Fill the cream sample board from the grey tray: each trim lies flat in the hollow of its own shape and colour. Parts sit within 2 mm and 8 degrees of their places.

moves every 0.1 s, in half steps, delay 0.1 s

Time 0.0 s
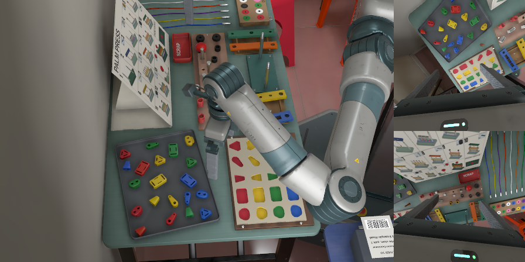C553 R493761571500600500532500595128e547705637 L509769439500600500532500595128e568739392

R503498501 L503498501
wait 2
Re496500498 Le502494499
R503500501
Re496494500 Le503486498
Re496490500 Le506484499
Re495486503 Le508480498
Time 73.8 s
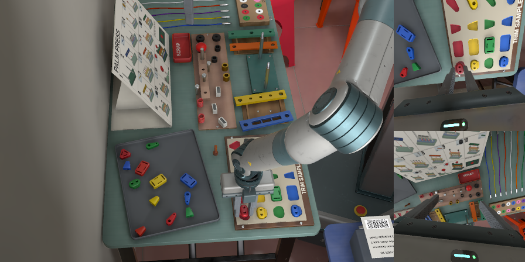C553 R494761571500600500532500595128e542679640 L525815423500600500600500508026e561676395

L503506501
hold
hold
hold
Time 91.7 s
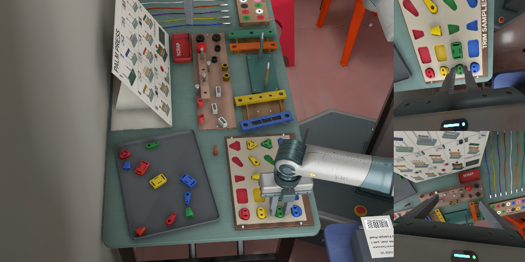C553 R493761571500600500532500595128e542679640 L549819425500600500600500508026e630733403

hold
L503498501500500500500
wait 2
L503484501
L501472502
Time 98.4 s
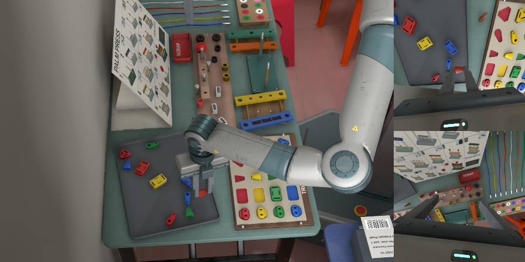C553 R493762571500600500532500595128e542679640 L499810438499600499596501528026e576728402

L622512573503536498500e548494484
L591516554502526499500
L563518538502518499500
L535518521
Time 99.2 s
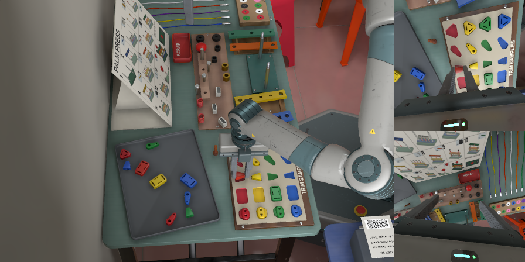C553 R493762571500600500532500595128e542679640 L524815453500600501600500503026e587727399

hold
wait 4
L500498500
hold
hold
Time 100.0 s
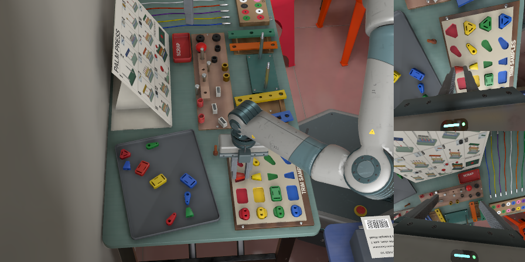C553 R493761571500600500532500595128e542679640 L524816453500600501600500503026e587727399

hold
L502500499
L502502499500498500500
L502506499
L502510499
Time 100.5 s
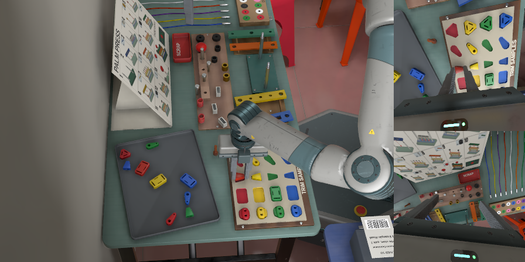C553 R493761571500600500532500595128e542679640 L523816453500600501600500504026e587728399

L502510499
L503508501
L503504501498500501500
L501500502498500501504
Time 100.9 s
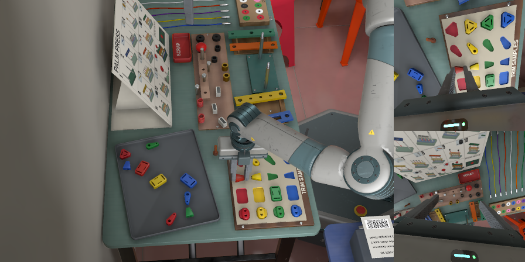C553 R493761571500600500532500595128e542679640 L523818453500600501600500504026e587729400

hold
L501498502500500500500
L503498501
hold
hold
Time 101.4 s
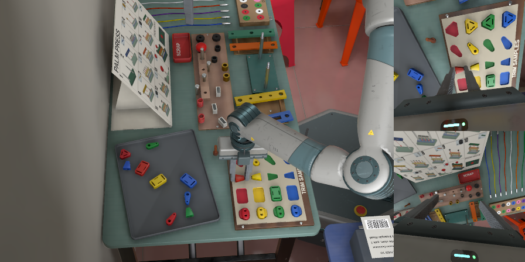C553 R493762571500600500532500595128e542679640 L523818453500600500600500504030e587729400

L503480501
L501464502
L499452503
L493452504
L469462515500496500500
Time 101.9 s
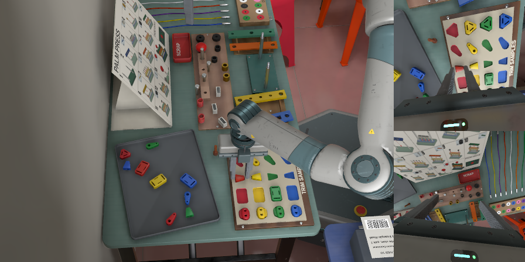C553 R493761571500600500532500595128e542679640 L523814453500600500600500504030e586726399

L439472530500492500517e453544536
L404484545500488500500e434582565
L382492560500486500500e414596588
L364494568500486500500e395590603
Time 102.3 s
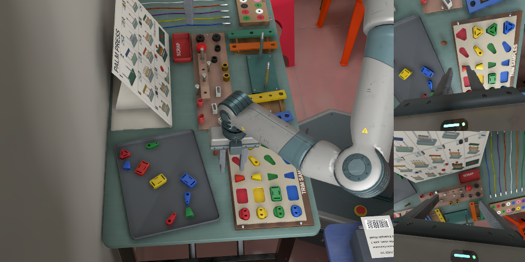C553 R494761571500600500532500595128e542679640 L515810456500600500600500508047e580730402

L352494575500484500500e379578615
L344494577500482500500e372564623
L340494579499482503500e369548630
L344496577499482503500
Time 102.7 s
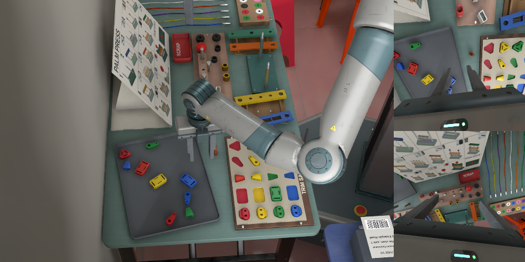C553 R493762571500600500532500595128e542679640 L493810467501600501599499517047e563744419

L352502575499484503500
L373510563499486503500
L396518552499488503500
L429524533
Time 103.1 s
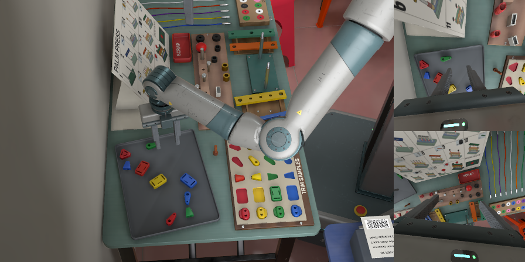C553 R493762571500600500532500595128e542679640 L468810479501600501597499526047e544747439

L457528522499494503500
L480528509
L493524504
L498516501
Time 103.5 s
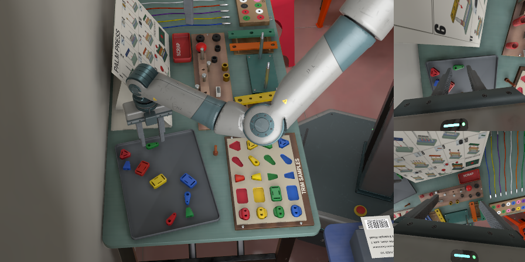C553 R493762571500600500532500595128e542679640 L459815483501600500596499529047e537748448

L503510501
hold
hold
hold
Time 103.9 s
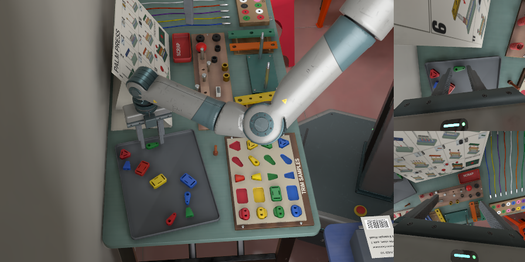C553 R493761571500600500532500595128e542679640 L458817483500600500596500530047e537748449

L503504501
L501510502500498500500
L502514503
L504512502
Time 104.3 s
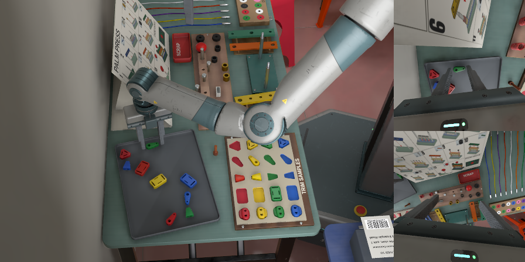C553 R493761571500600500532500595128e542679640 L458818483500600500595500530047e537749449

L503508501
hold
hold
hold
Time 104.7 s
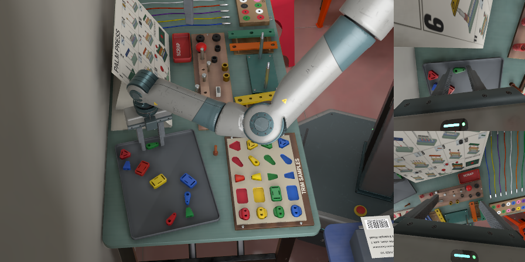C553 R493761571500600500532500595128e542679640 L458820483500600500595500530047e537749450

L503496501501500502488
hold
hold
hold
hold
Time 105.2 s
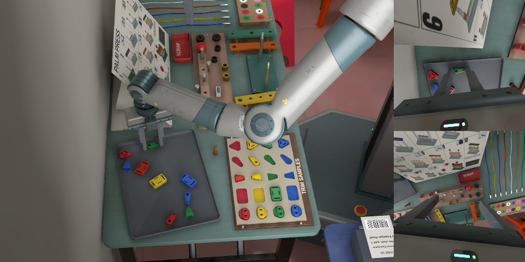C553 R493761571500600500532500595128e542679640 L459820483500600501595500530039e538749450

hold
L501472502
L503448501
L503430501
L513432499499504498500
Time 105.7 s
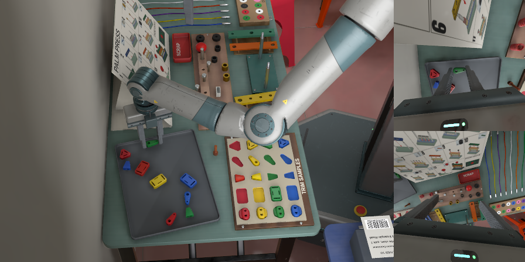C553 R493762571500600500532500595128e542679640 L458816483499600501595501530039e537749449

L539446496499514498500
L574460488499528498500
L620476480500546500500
L655486474500560500500
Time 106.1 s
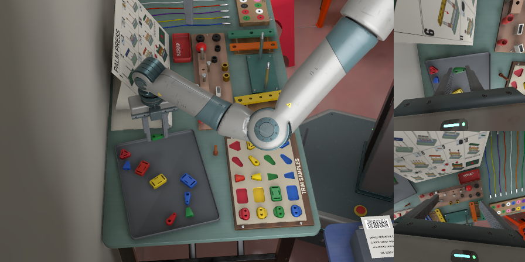C553 R493762571500600500532500595128e542679640 L465808482499600500598501522039e539747443

L681494471502570499500e608484382
L693498471501574497500
L696498472501574497500
L697498471501576497500
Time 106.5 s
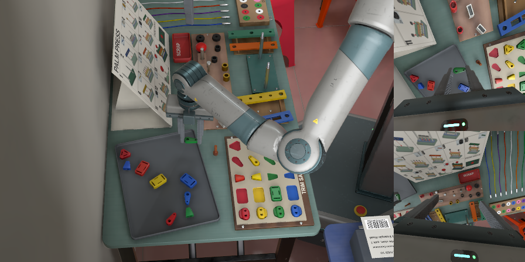C553 R494761571500600500532500595128e542679640 L492807478498600500599502485039e556744425

L697498471501576497500
L695500470500574496500e581400399
L685504473500570496500e569402415
L670510475501564497500
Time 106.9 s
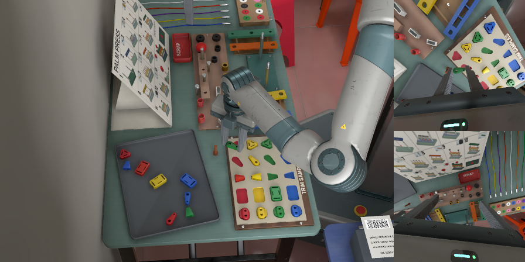C553 R493761571500600500532500595128e542679640 L522807473499600500585501447039e571731406

L639520481501554497500
L605526486501540497500
L567534492501526497500
L538536494
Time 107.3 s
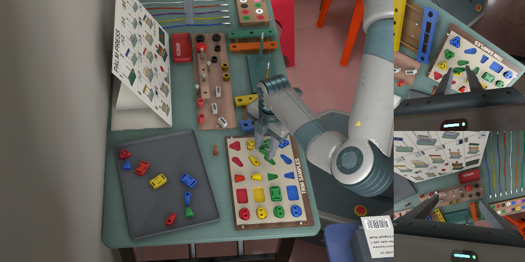C553 R494761571500600500532500595128e542679640 L543811469500600500566500425039e579719397

L517534497500506500500
L509528500
L504518500
hold
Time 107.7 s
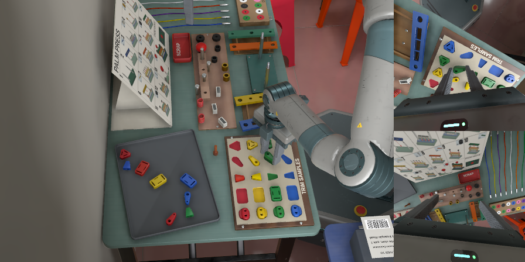C553 R493762571500600500532500595128e542679640 L547816469500600500563500423039e581720397

hold
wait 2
L501504502
L501508502
L501512502
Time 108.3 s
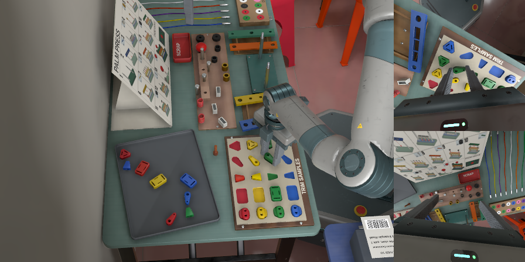C553 R493761571500600500532500595128e542679640 L547817469500600500563500423039e582721397

L503510501
L503508501
L503504501500500500510
L503502501500500500504
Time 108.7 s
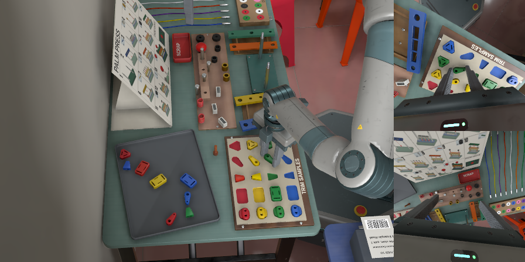C553 R493761571500600500532500595128e542679640 L546819469500600500563500423039e582722397

hold
hold
hold
hold
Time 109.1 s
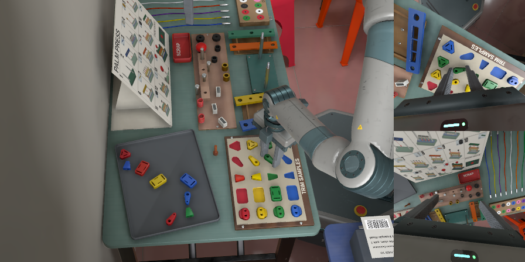C553 R493762571500600500532500595128e542679640 L547819469500600500563500423042e582722398

hold
hold
L503476501
L503456501
L500442500e484464488
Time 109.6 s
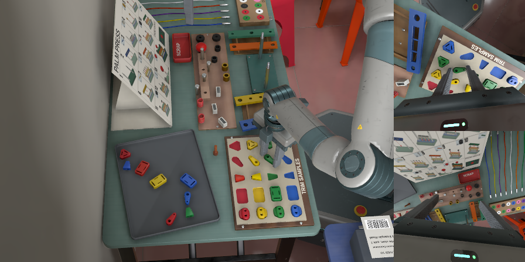C553 R493762571500600500532500595128e542679640 L547818469500600501563500423043e582722397

L493442499
L467454498500496500500
L436466497500492500492
L395480493500486500500
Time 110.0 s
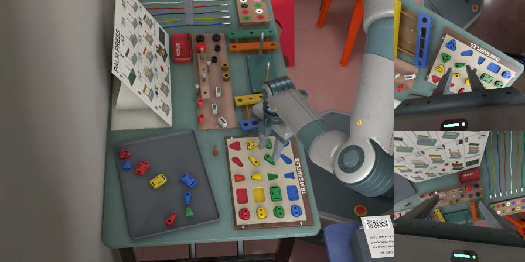C553 R494761571500600500532500595128e542679640 L544810469500600501564500423043e579716396

L363488493500482500500
L340494489500478500500
L332496492500478500500e444576559
L329496491500478500500
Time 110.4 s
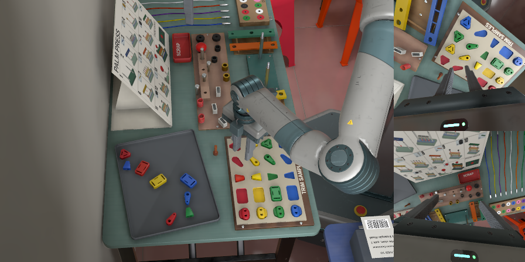C553 R493761571500600500532500595128e542679640 L522808467501600501571500430035e573721399

L328496492499478503500
L328496492499478503500
L327496490499478503500
L327496490499478503500
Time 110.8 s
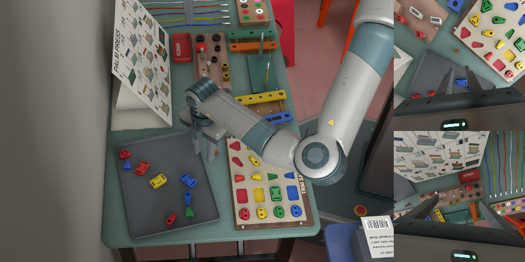C553 R493761571500600500532500595128e542679640 L494808466501600501579500439035e562732410

L328498489499478503500
L338502490499478503500
L353510492497480502500
L383518493497484502500
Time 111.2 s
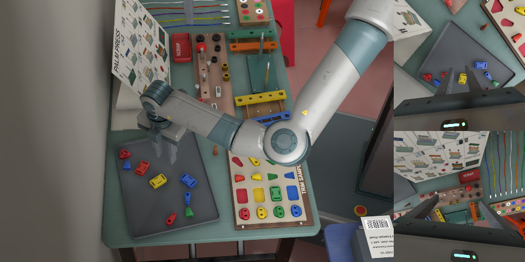C553 R493762571500600500532500595128e542679640 L467808464501600502586500449035e546737425

L412526495497488502500
L446532494
L470536496
L489534497
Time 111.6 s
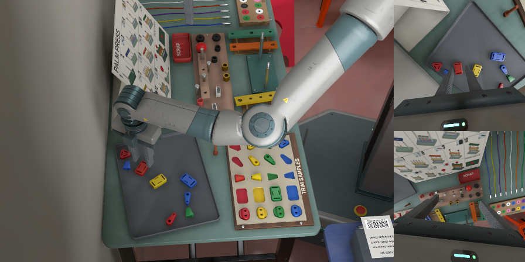C553 R493762571500600500532500595128e542679640 L453813463501600501589499455035e535737438

L497526499
L500516500499500503500
L503508501
hold
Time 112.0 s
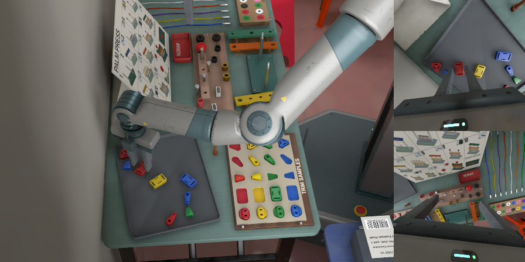C553 R493761571500600500532500595128e542679640 L452817463501600501589500455035e534738440

hold
hold
L504504500
L504510500
L504512500
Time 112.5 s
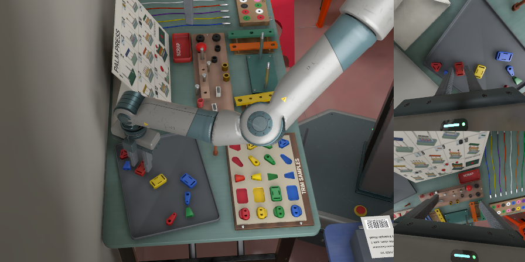C553 R493761571500600500532500595128e542679640 L452818463500600501589500455035e534739440

L504512500
hold
L503502501
hold
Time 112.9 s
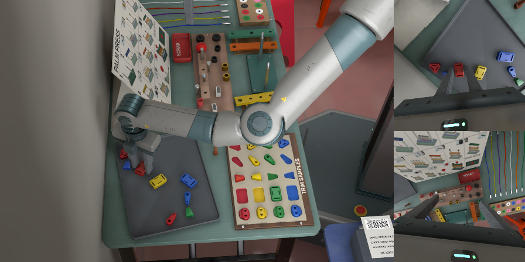C553 R493762571500600500532500595128e542679640 L452820463500600501589500455035e534739441

L503498501498498501488
hold
hold
L503498501500500500500
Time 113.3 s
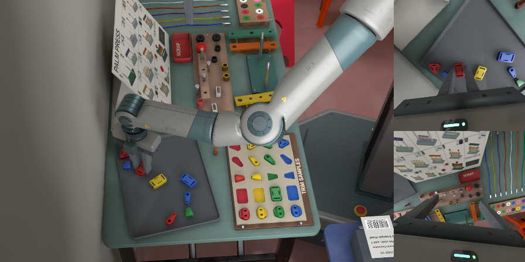C553 R493761571500600500532500595128e542679640 L452820463500600500590500456027e534740441

hold
hold
hold
L503480501
L503464501
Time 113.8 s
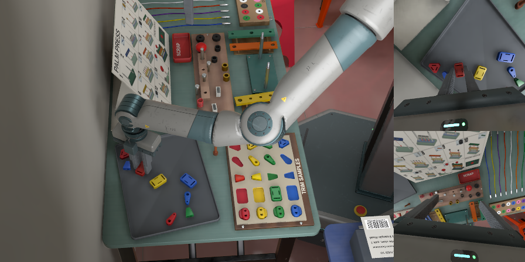C553 R493761571500600500532500595128e542679640 L452820463500600500590500456027e534739441

L504452500
L514452497500498500500
L541462488500492500500
L574472476500484500500
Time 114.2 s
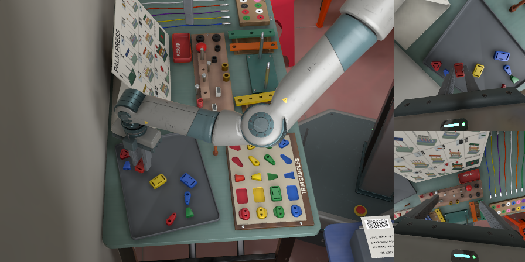C553 R493762571500600500532500595128e542679640 L453815462500600500590500456027e535738439

L612484462500476500500e587506414
L642490454502472499500
L661494448502468499500
L667496447501466497500
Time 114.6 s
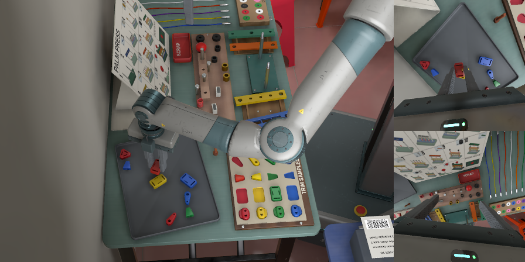C553 R493762571500600500532500595128e542679640 L467812457499600500594501466027e547738426

L667496447501466497500e612432386
L663498447501466497500e588380383
L661498448501468497500e556326388
L660500450501468497500e527298406
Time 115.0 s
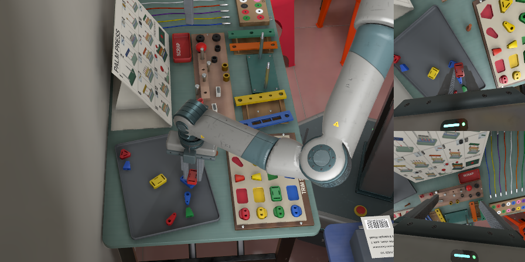C553 R494761571500600500532500595128e542679640 L493812448499600500599501484027e566728406

L649506455501470497500e509314435
L631512460502474496500
L598516470503480498500
L566518479502486499500
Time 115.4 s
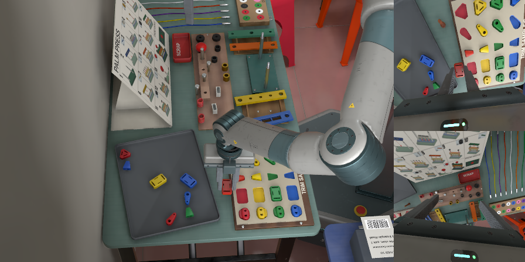C553 R494761571500600500532500595128e542679640 L516813441499600499600501500027e570699394

L540518489
L520516495
L508512498
hold
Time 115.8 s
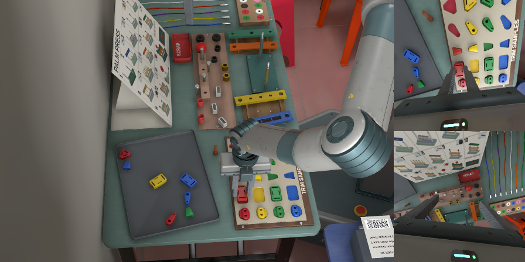C553 R493762571500600500532500595128e542679640 L524816438500600500600500506027e569692393

L503502501
hold
hold
L503500501
L504502502500502500500
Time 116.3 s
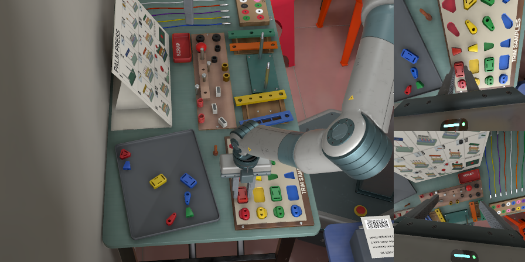C553 R493761571500600500532500595128e542679640 L524817438500600500600500506027e570693393

L504506502
L503508501
L503508501
L502506499
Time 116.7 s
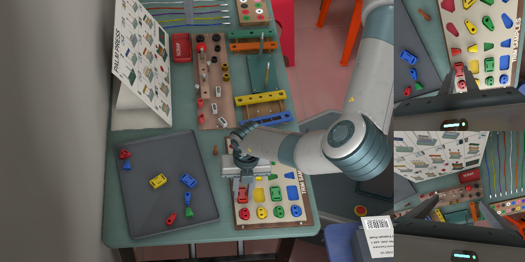C553 R493761571500600500532500595128e542679640 L524818438500600500600500506027e570695393

L503504501
L503500501500500500510
L503498501500500500505
hold
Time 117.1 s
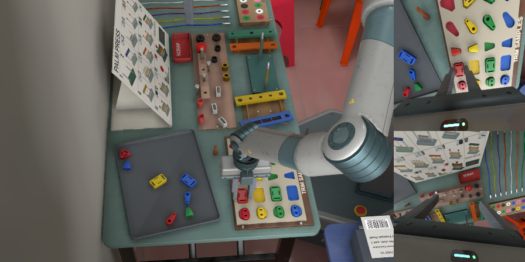C553 R493761571500600500532500595128e542679640 L524819438500600500600500506038e571696393

hold
hold
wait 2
L503484501
L501472502
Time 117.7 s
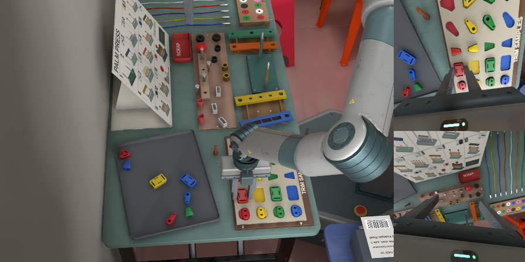C553 R493762571500600500532500595128e542679640 L524819438500600500600500506032e571696393

L499464503500498500500
L493464504500494500500
L470470512500482500500
L443478521500466500503
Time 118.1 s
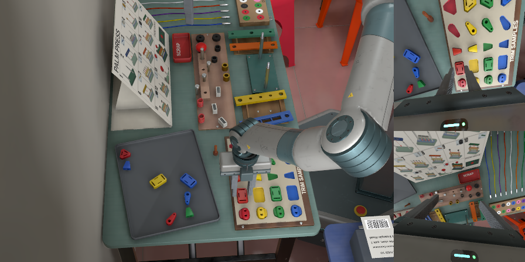C553 R493761571500600500532500595128e542679640 L524814439500600500600500507032e569691393

L410486532500446500500
L387492541500432500500
L373496547500424500500
L372498550500422500500
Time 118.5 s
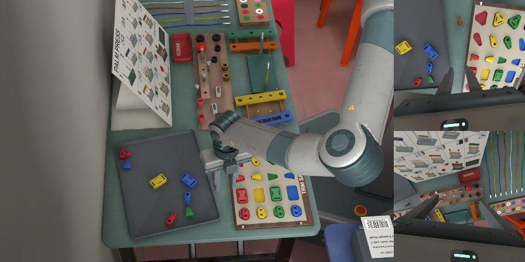C553 R493761571500600500532500595128e542679640 L509812443500600500593500536035e570704395

L383502545498430501500
L403508539498440501500
L431514528498456501500
L455518518499472503500
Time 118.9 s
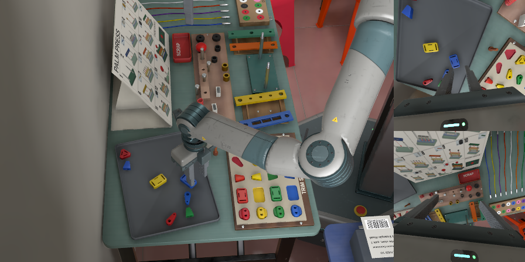C553 R493762571500600500532500595128e542679640 L491813450501600500574499568035e563725406

L476518511499484503500
L490516506
L497510502
L500506500
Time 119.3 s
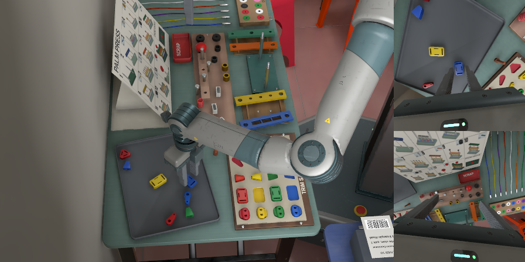C553 R493761571500600500532500595128e542679640 L487817452500600500567500575035e560731411

hold
hold
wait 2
L503502501
L503508501500502500500
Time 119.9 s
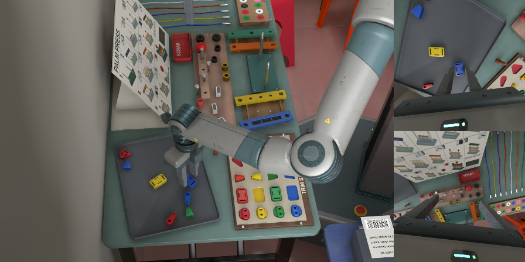C553 R493761571500600500532500595128e542679640 L486818452500600500567500575035e560732412

L503512501
L503512501
L501508502
hold
